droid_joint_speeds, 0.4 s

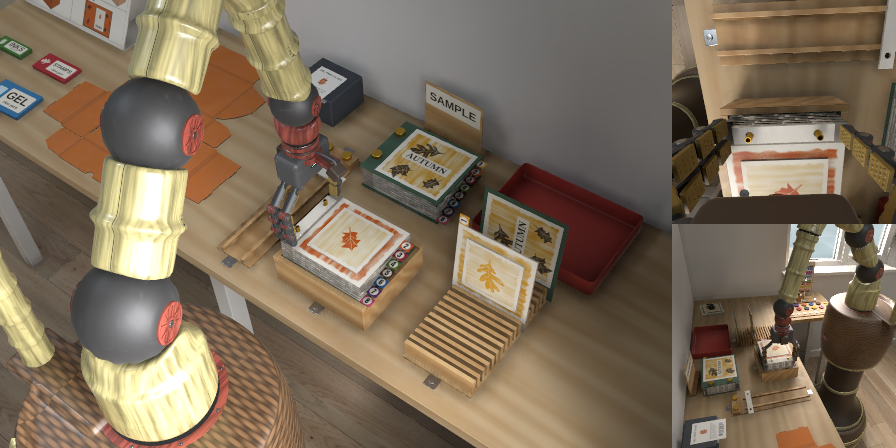R joints -17 40 4 118 0 17 -73, 511 145 890, 0 0 -100, 100 -1 0, 128. Torso joints 319. Base. Camera -253 -620 2075, 49 45 -75, 61 -79 -8

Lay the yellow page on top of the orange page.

[0.14, -0.31, -0.09, 0.08, 0.01, 0.32, -0.15, 0.33, 0.000, 0.000, 0.000, 0.000]
